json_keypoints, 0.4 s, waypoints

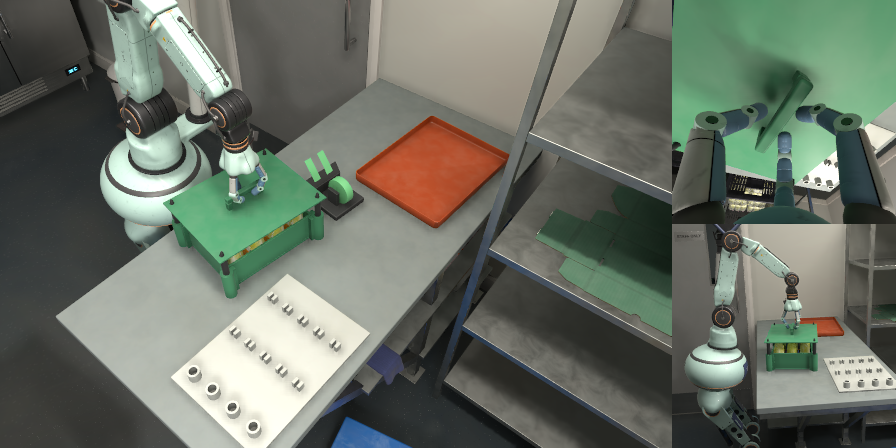R 340 -6 196, 2 0 -100, 99 -16 2, 35, tips 0 -30 146, 20 12 145, -20 12 145. Base. Camera 1126 -629 1152, -41 53 -74, 78 62 1
{"arm": {"points": [338.0, -5.4, 315.7, 312.7, -1.4, 195.2, 367.1, -10.3, 196.1], "thumb": [0.0, -29.8, 145.7], "index": [20.0, 12.4, 145.0], "middle": [-19.7, 12.4, 144.5]}, "base": [0.0, 0.0, 0.000]}

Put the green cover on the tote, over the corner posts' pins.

{"arm": {"points": [337.9, -5.4, 327.1, 310.2, -1.0, 206.6, 369.7, -10.7, 207.6], "thumb": [0.0, -28.3, 146.7], "index": [24.1, 14.3, 146.6], "middle": [-24.7, 14.2, 145.6]}, "base": [0.0, -0.1, 0.000]}
